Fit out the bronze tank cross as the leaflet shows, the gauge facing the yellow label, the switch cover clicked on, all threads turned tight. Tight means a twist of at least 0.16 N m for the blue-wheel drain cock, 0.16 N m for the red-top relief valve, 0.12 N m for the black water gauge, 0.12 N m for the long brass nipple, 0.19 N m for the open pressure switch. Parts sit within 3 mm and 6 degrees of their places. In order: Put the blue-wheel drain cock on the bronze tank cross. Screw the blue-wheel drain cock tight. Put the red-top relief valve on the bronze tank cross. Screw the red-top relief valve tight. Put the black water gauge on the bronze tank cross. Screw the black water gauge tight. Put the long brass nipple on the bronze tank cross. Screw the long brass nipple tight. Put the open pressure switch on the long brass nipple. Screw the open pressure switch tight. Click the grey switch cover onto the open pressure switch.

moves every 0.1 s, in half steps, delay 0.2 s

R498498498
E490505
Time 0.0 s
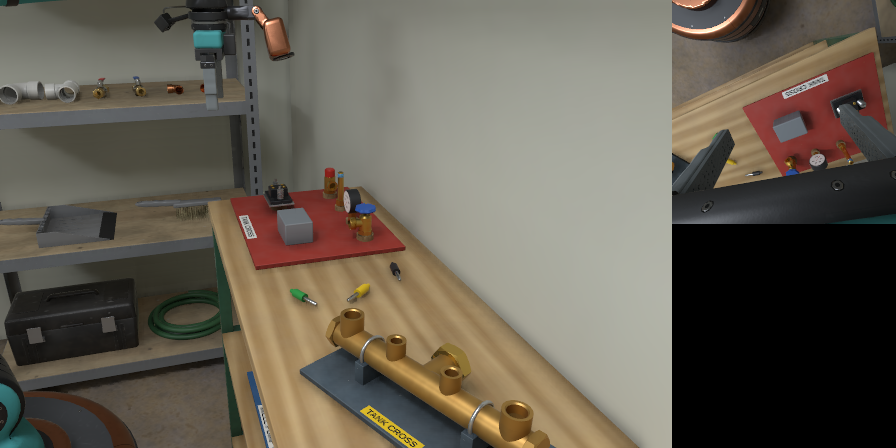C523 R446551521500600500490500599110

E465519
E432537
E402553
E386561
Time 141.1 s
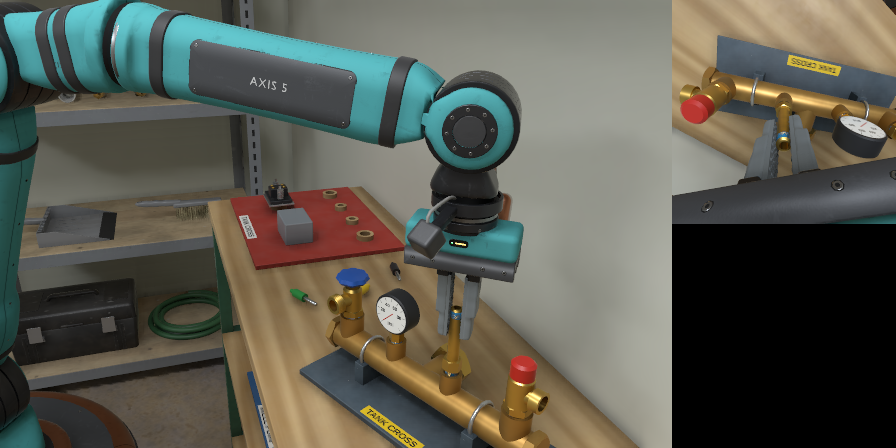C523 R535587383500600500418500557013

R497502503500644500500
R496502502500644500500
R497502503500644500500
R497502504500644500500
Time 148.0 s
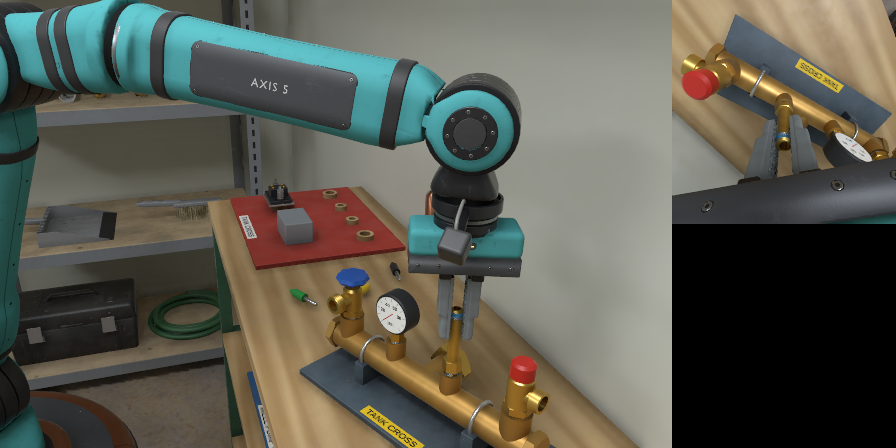C523 R535588383500600500400500510013

R498496502500536500500
R498496502500578500500
R498496502500614500500
R498496501500632500500
R496496502500638500500
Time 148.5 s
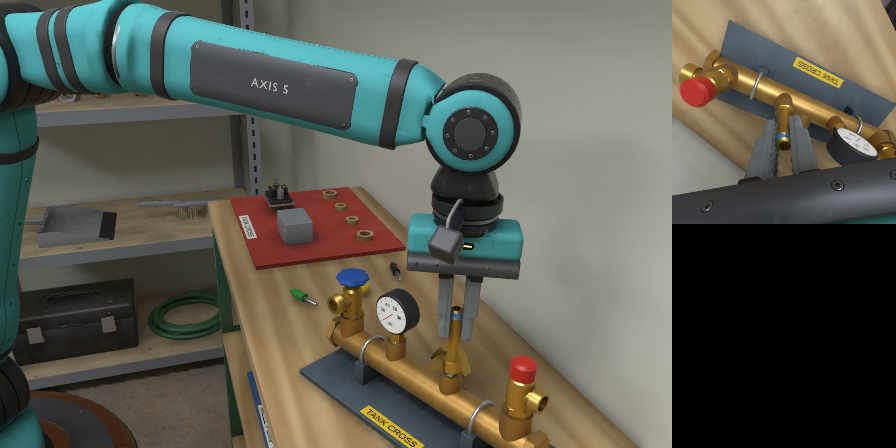C523 R535588383500600500406500533013

R497496502500640500500
R497498503500642500500
R496498502500642500500
R497498501500642500500
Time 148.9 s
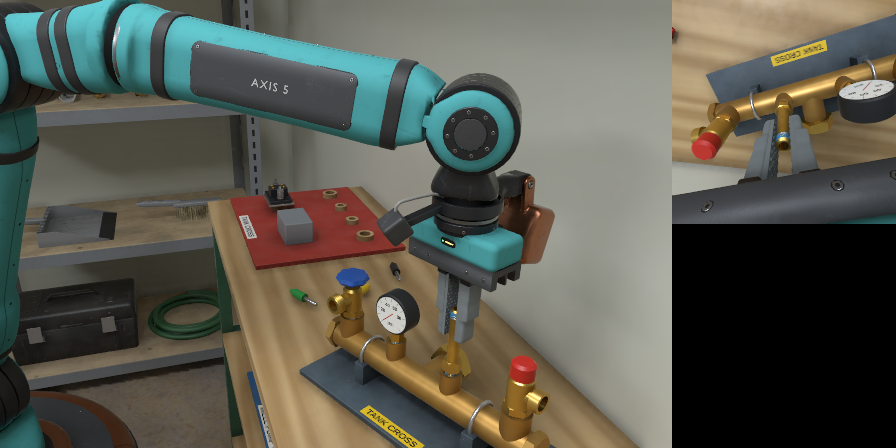C523 R535588383500600500455500589013

R498498502500640500500
R498498502500640500500
R497498503500640500500
R497498503500640500500
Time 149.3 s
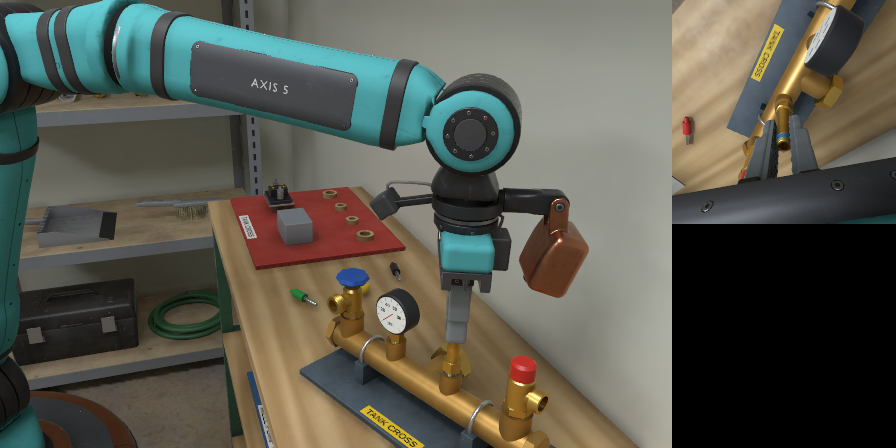C523 R535588383500600500523500597013

R497498502500642500500
R497498503500642500500
R498498503500642500500
R497498503500640500500
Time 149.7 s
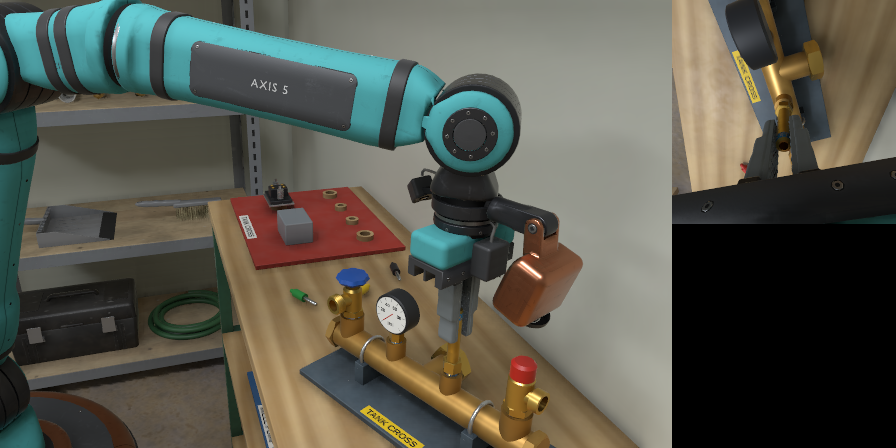C523 R535588383500600500585500553013

R498498502500640500500
R498498502500640500500
R499498502500640500500
R497498503500640500500
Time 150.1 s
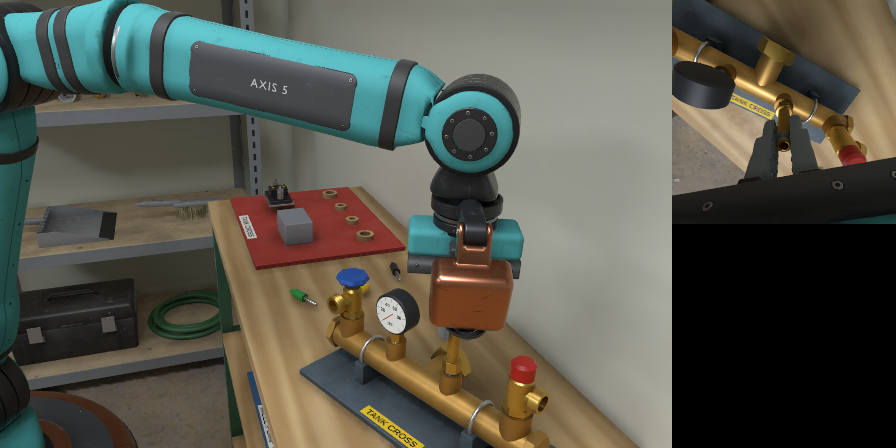C523 R535588383500600500597500477013

R497498502500642500500
R497498503500642500500
R498498503500638500500
R497498501500606500500
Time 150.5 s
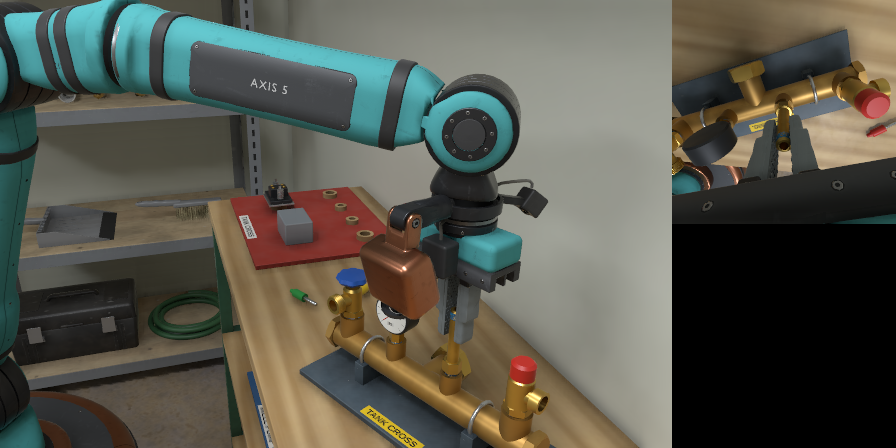C523 R535588383500600500544500410013

hold
R498496502500526500500
hold
hold
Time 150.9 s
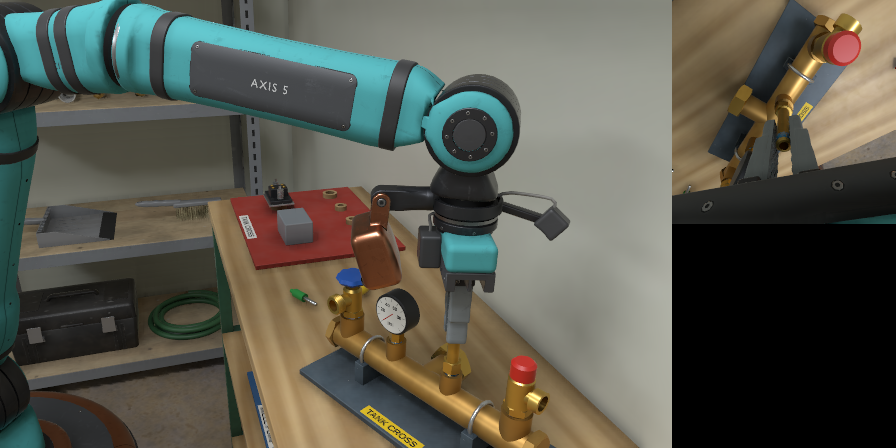C523 R535588383500600500490500400013

hold
R498496502500500500513
hold
hold
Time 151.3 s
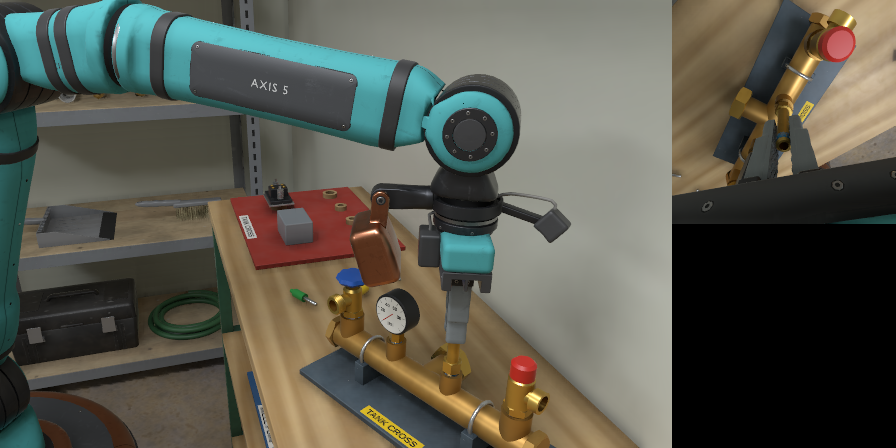C523 R535588383500600500488500401014

hold
R498498502500484500500
R498498502500444500500
R498498502500402500500
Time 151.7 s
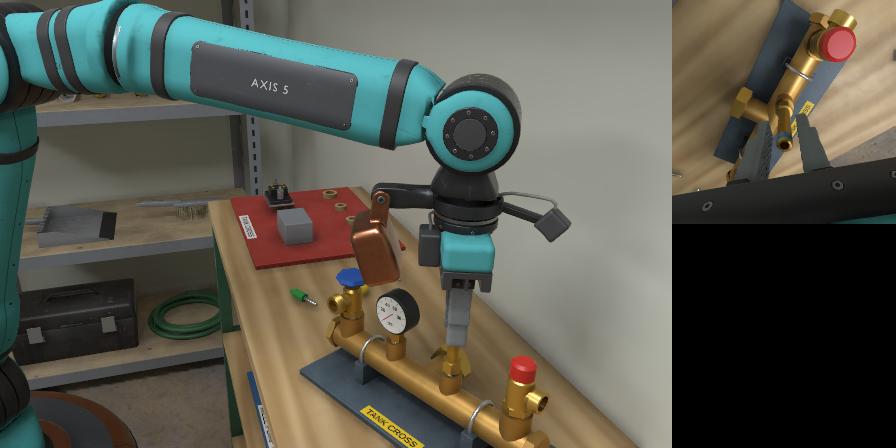C523 R535588383500600500488500401026

R498498502500374500500
R498496502500362500500
R497496501500360500500
R497496501500358500500
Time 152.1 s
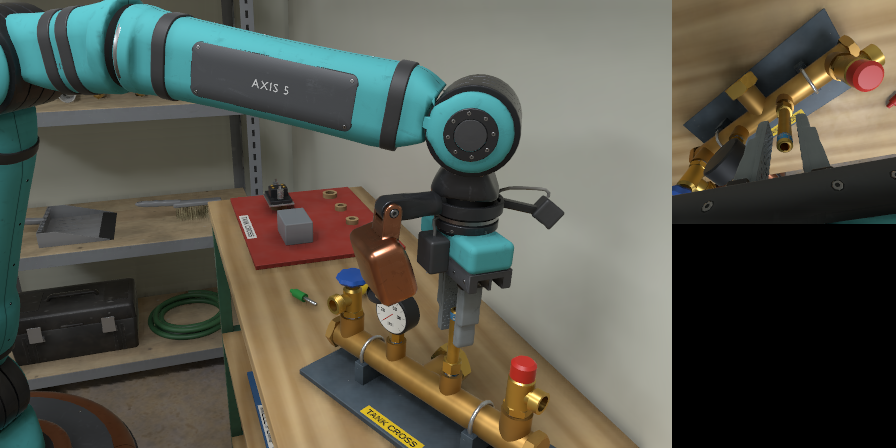C523 R535588383500600500539500408026

R497498500500360500500
R498498501500360500500
R498498501499360498500
R499496502499358498500
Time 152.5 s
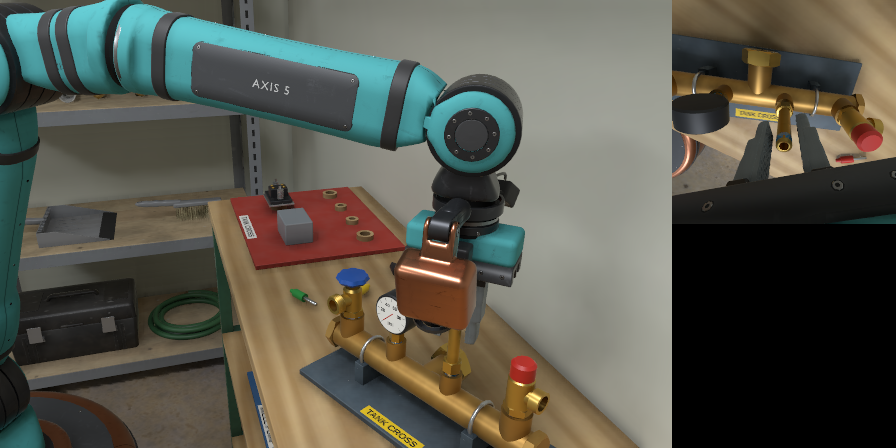C523 R535588383499600500593501463026

R496496502500358498500
R498496502500358500500
R497496501500360500500
R497498501500360500500
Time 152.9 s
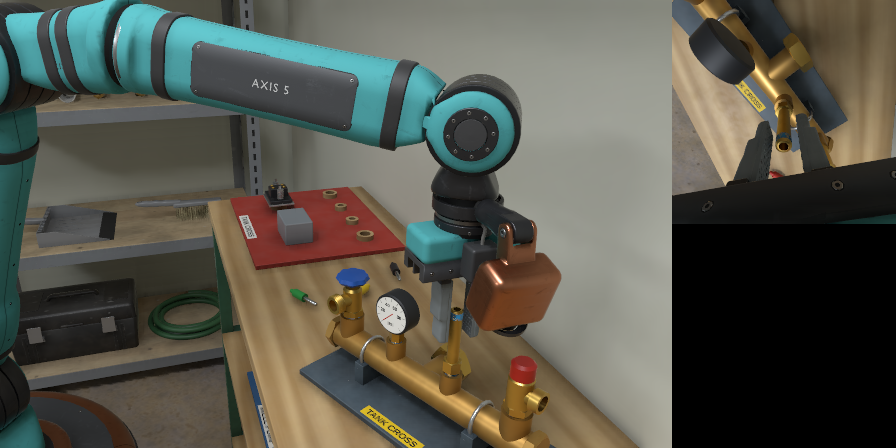C523 R535588383500600500592500540026

R499498502500360500500
R497496502500360500500
R498496501500360500500
R498496501500360500500
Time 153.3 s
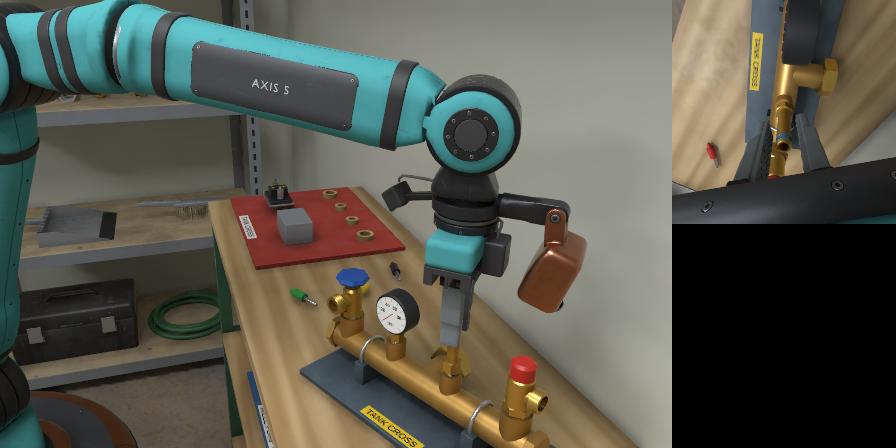C523 R535588383500600500537501593026

R498498500502358500500
R498498502502358500500
R497498501500358500500
R498496503500360500500
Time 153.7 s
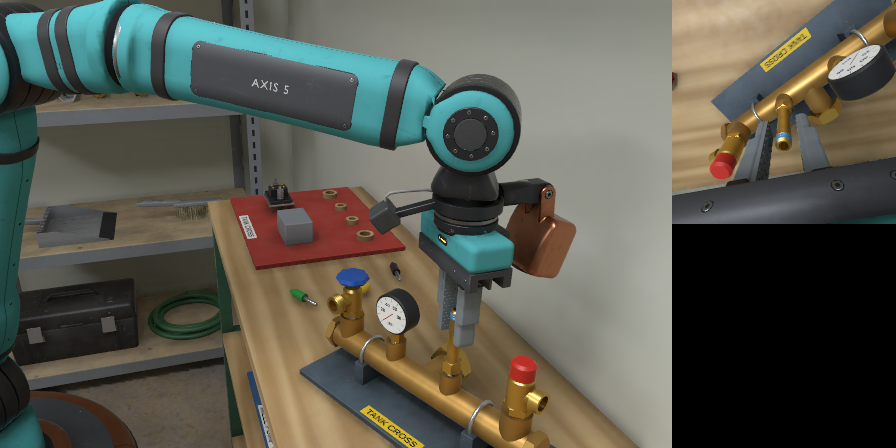C523 R535588383500600500460500592026

R497496503500360500500
R498496501500376500500
R498496501500416500500
hold
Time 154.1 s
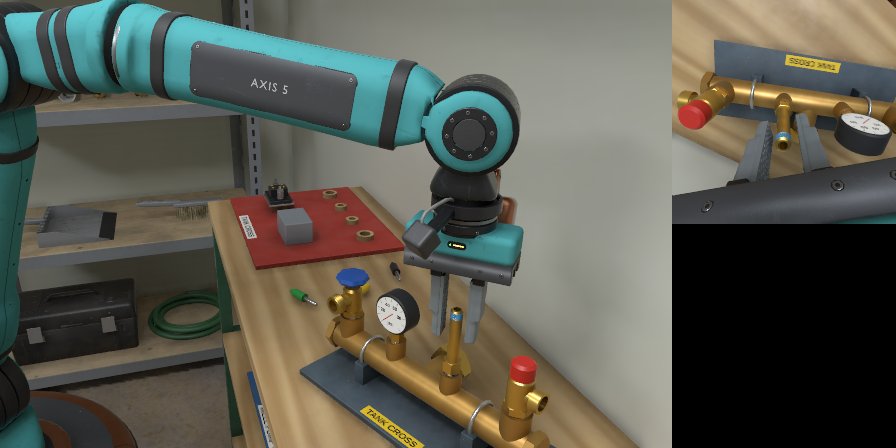C523 R535588383500600500404500528026

hold
hold
hold
R498498502500500500474
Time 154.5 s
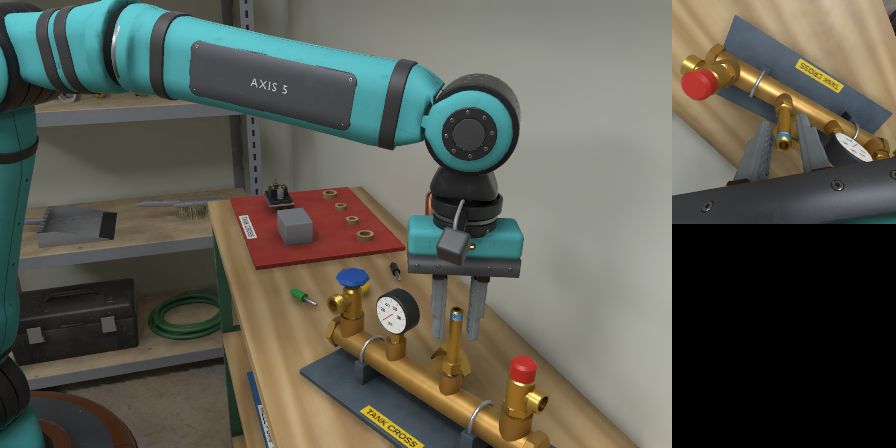C523 R535588383500600500401500510026

hold
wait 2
R498498502500502500500
R498498502500536500500
R498498500500578500500
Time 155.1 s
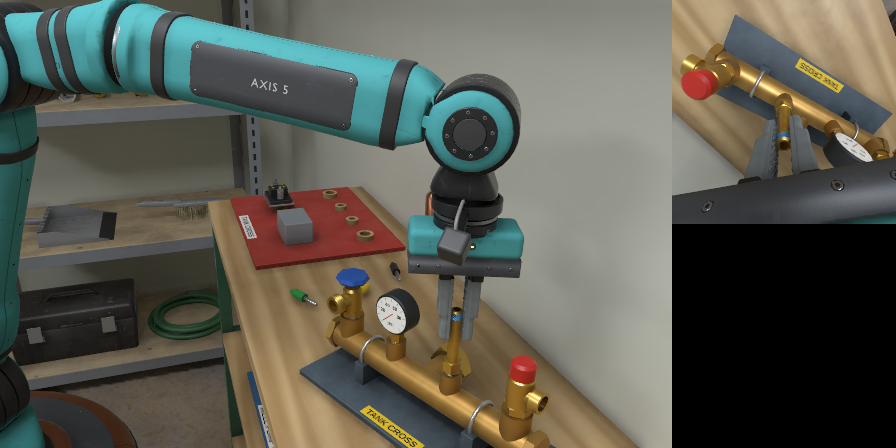C523 R535588383500600500401500510013

R498498500500614500500
R498498501500632500500
R496498502500638500500
R497498502500640500500
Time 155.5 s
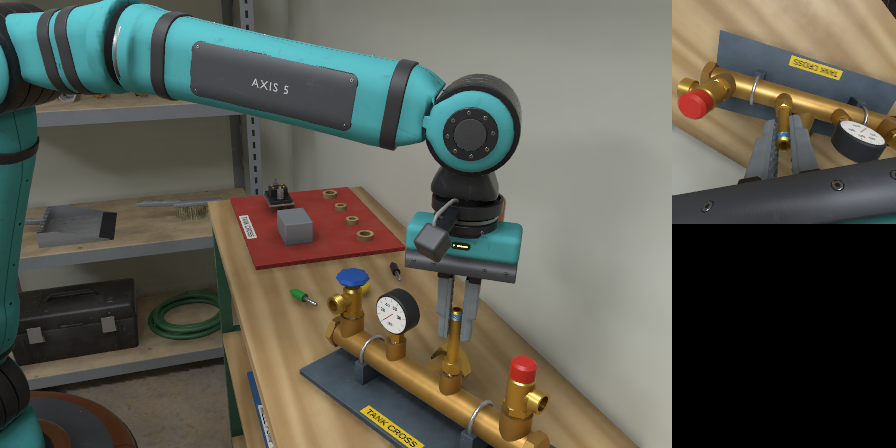C523 R535588383500600500409500542013

R497498503500642500500
R496498502500642500500
R497498501500642500500
R498498502500640500500
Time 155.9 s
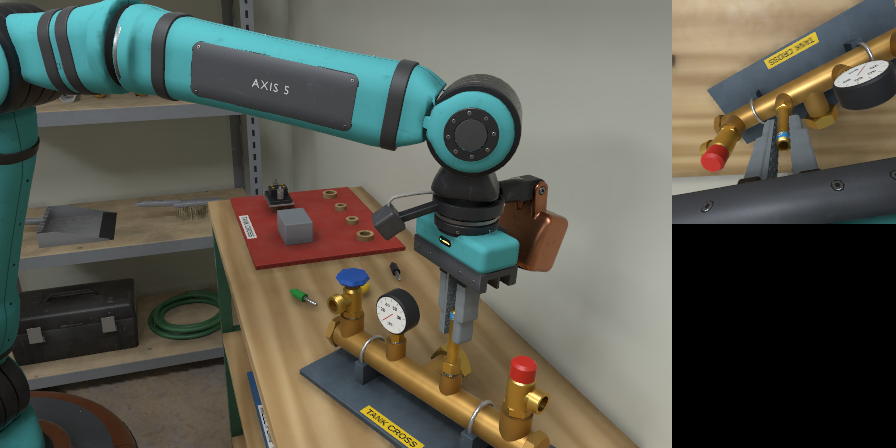C523 R535588383500600500464500593013

R496498502500640500500
R497498503500640500500
R497498503500640500500
R497498502500640500500
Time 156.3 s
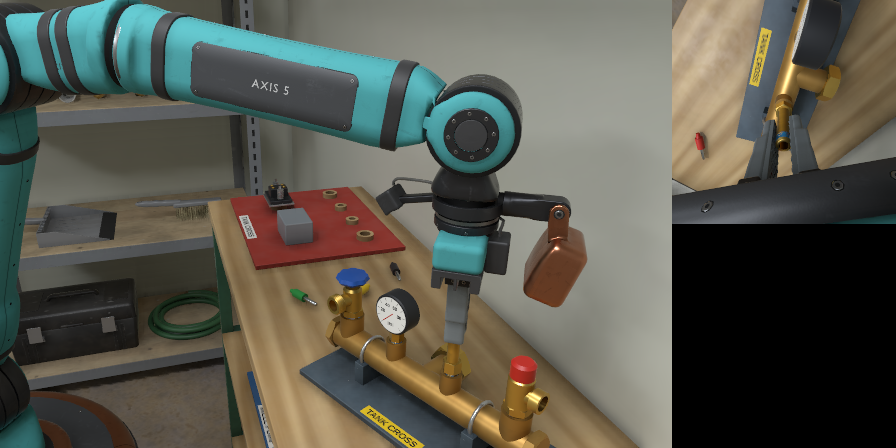C523 R535588383500600500550500587013

R497498503500642500500
R498498503500642500500
R497498503500642500500
R497498504500640500500
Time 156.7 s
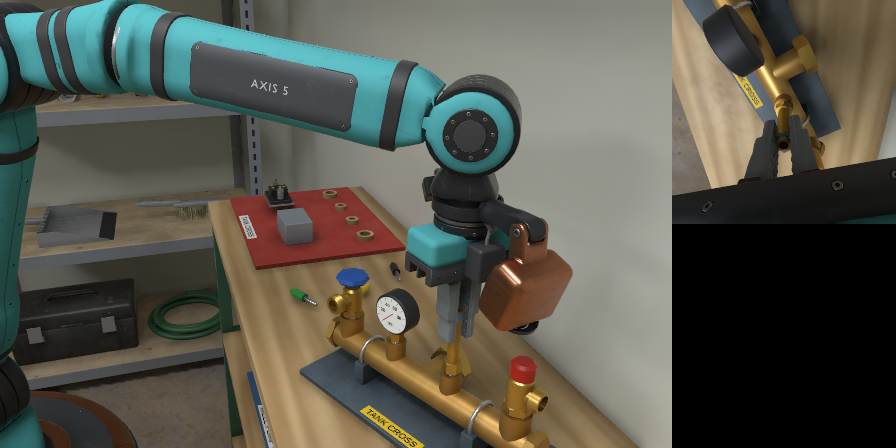C523 R535588383500600500594500535013

R498498502500640500500
R499498502500640500500
R497498503500640500500
R498498504500642500500
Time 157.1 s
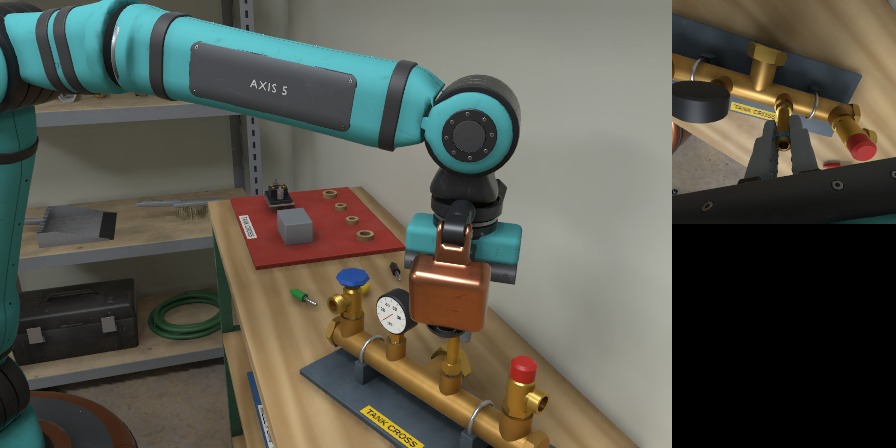C523 R535588383500600500591500458013

R497498503500642500500
R498498503500638500500
R499498502502604501500
R498498502500562500500
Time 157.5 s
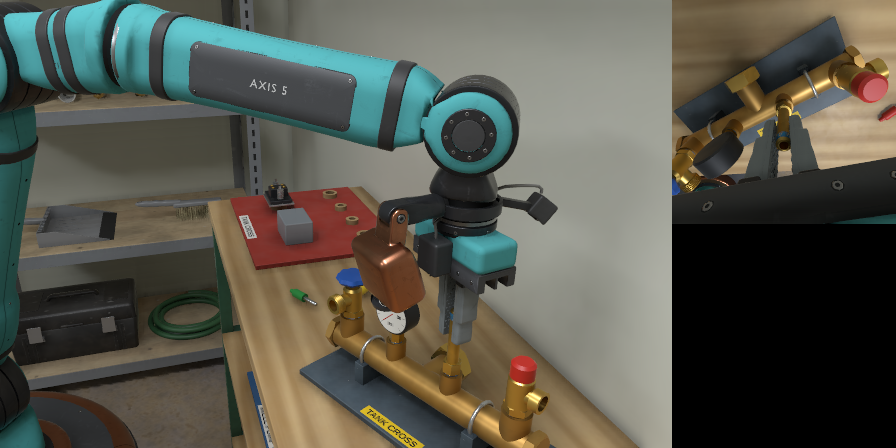C523 R535588383500600500525500403013

R498498502
hold
hold
hold
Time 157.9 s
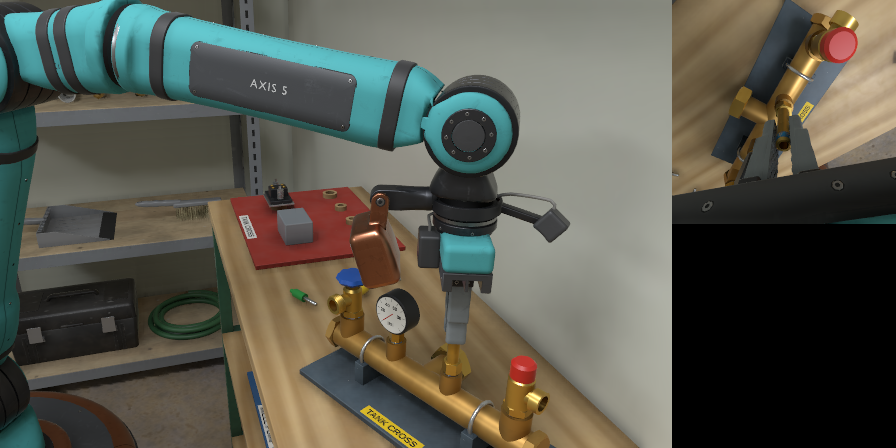C523 R535588383500600500489500401013

R498498502500500500513
hold
hold
hold
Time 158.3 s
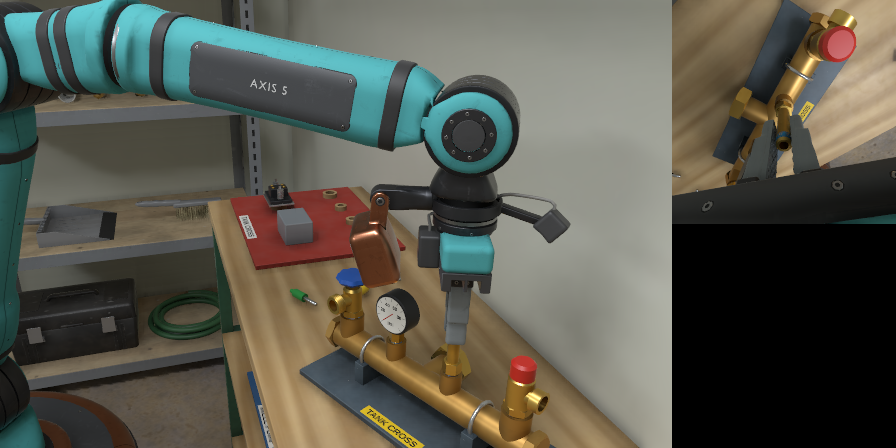C523 R535588383500600500488500401026

R498496502500484500500
R498496502500444500500
R498496502500402500500
R498498502500374500500
R498498502500364500500
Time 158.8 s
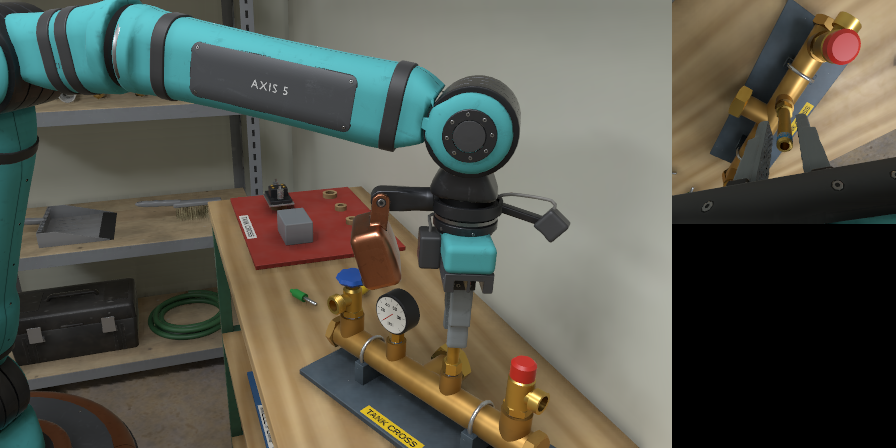C523 R535588383500600500504500400026

R497498501500360500500
R497496501500360500500
R497496500500358500500
R498496501500358500500
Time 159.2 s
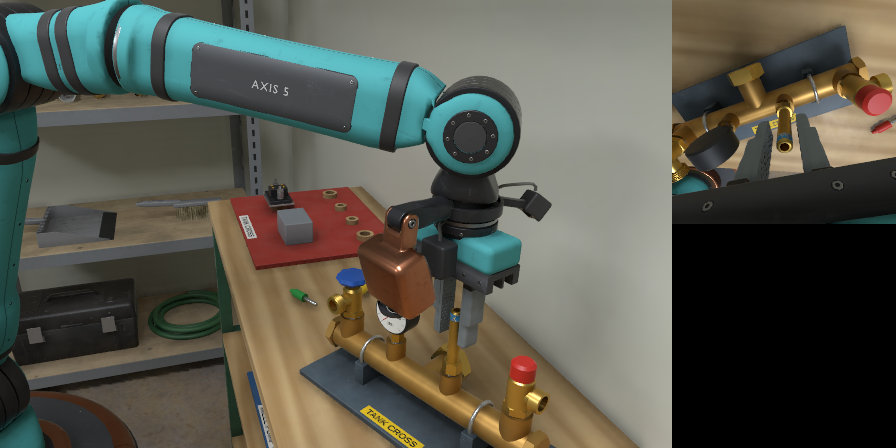C523 R535588383500600500564500423026

R498496501499358498500
R499498502499360498500
R496496502500360498500
R498498502500360500500
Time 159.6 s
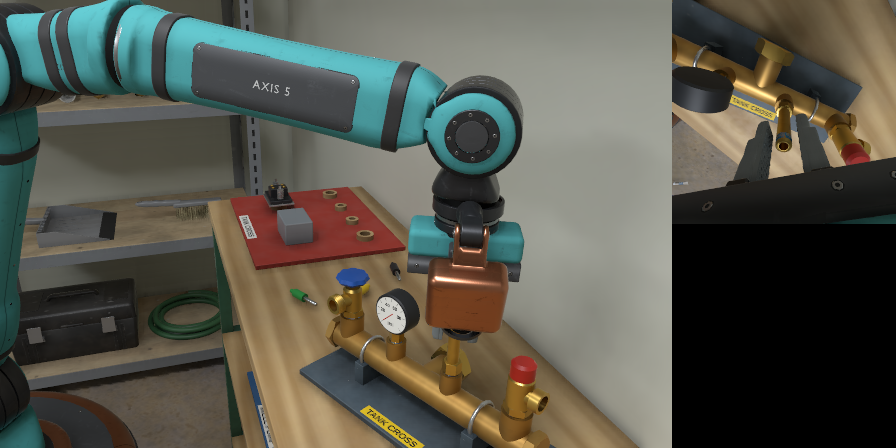C523 R535588383499600500600501501026

R497496501500360500500
R499498502500360500500
R499496502500360500500
R497496503500358500500
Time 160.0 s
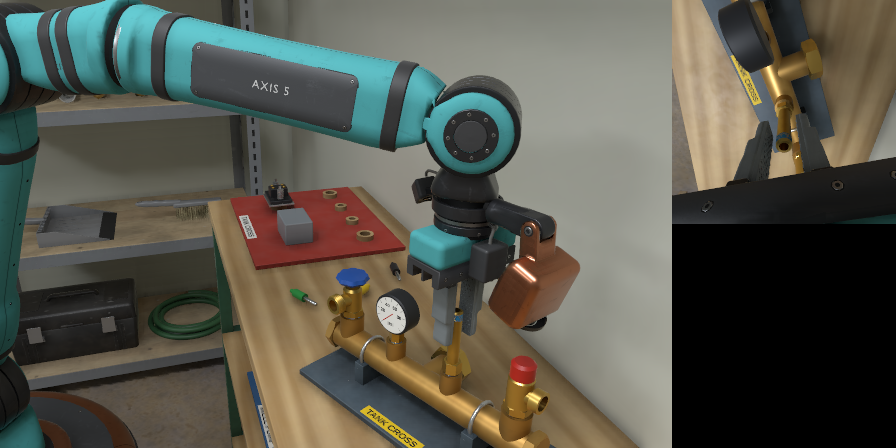C523 R535588383499600500570500572026

R496496502500358500500
R496498501500358500500
R498498500502360500500
R498498500502360500500
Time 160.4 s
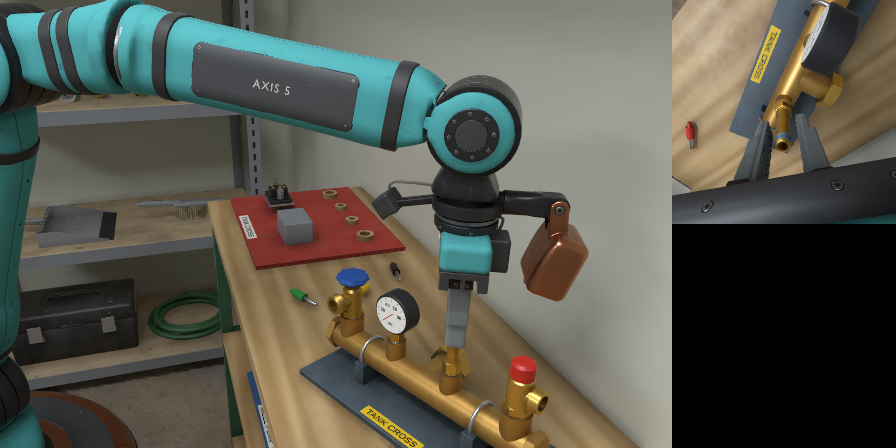C523 R535588383499600499498501600026

R499496502501360498500
R499496502501360498500
R497496503500360500500
R498496501500376500500
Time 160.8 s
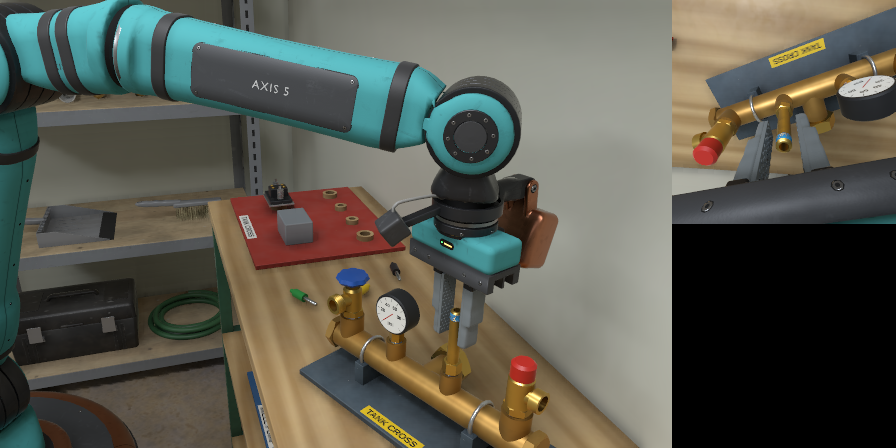C523 R535588383500600500428500569026

R498498501500416500500
R498496501500456500500
hold
hold
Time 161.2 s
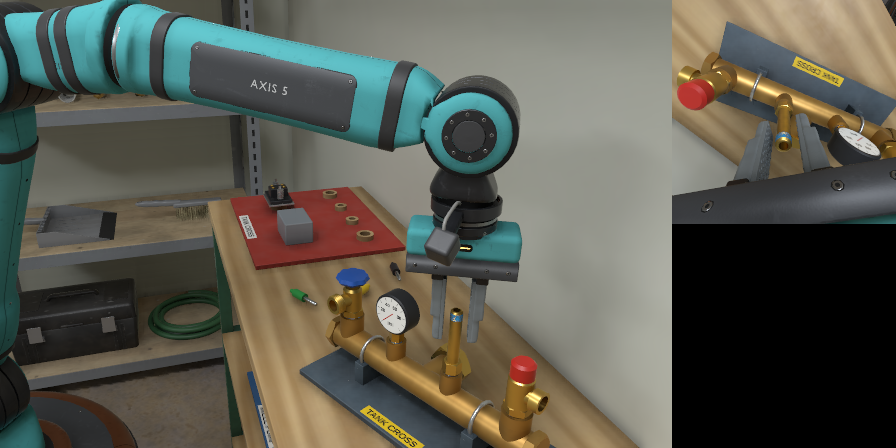C523 R535588383500600500401500513026

R498498502
R498498502500500500474
hold
hold
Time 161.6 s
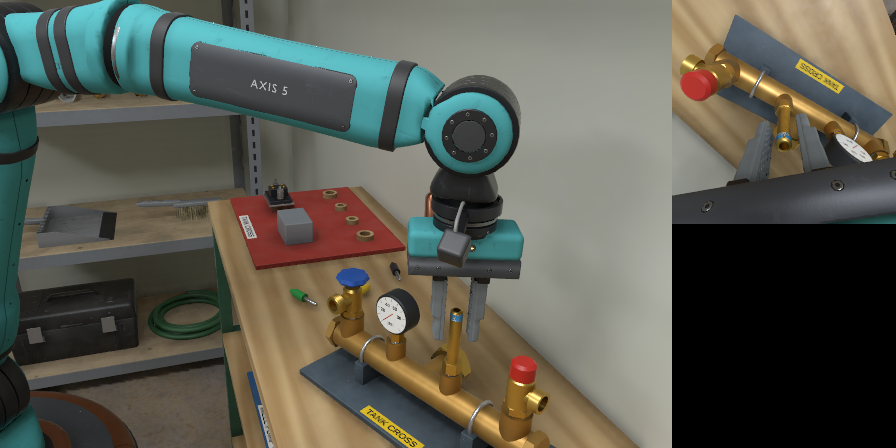C523 R535588383500600500400500510026

hold
R498496502500504500500
R498496502500534500500
R498496502500574500500
R498496502500610500500
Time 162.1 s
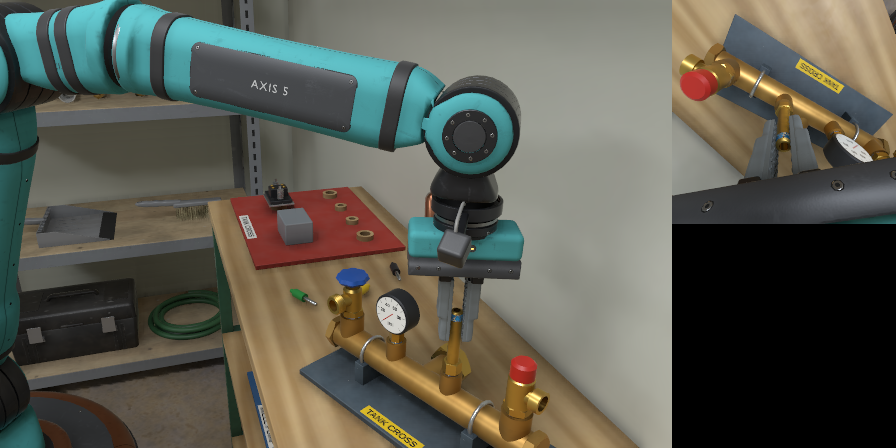C523 R535588383500600500400500510013

R499498502500626500500
R496498502500632500500
R497498502500634500500
R497498503500634500500
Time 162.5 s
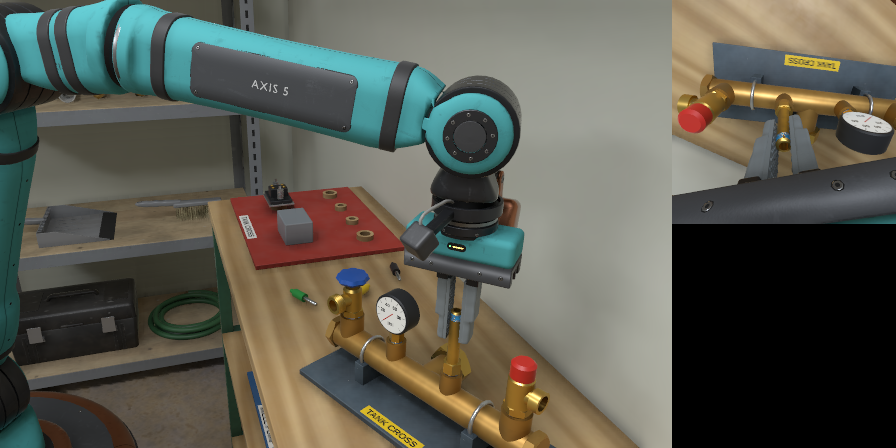C523 R535588383500600500417500556013

R498498503500634500500
R497498501500634500500
R498498501500634500500
R498498502500634500500
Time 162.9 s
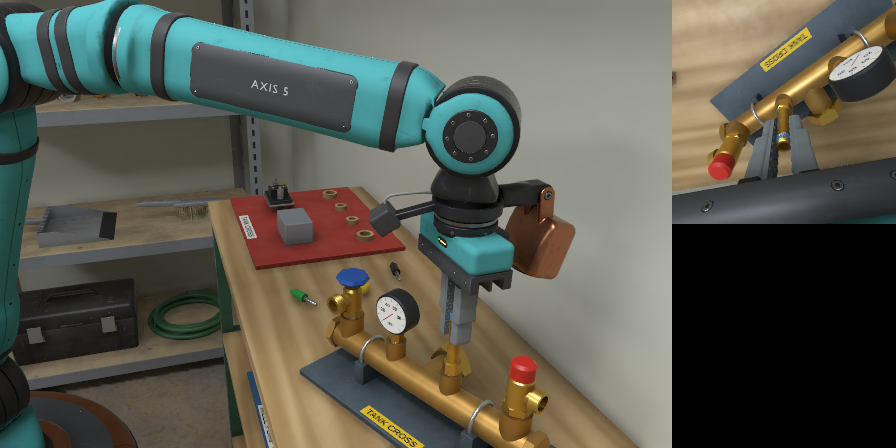C523 R535588383500600500486500599013

R498498502500634500500
R497498503500634500500
R497498502500634500500
R497498503500634500500
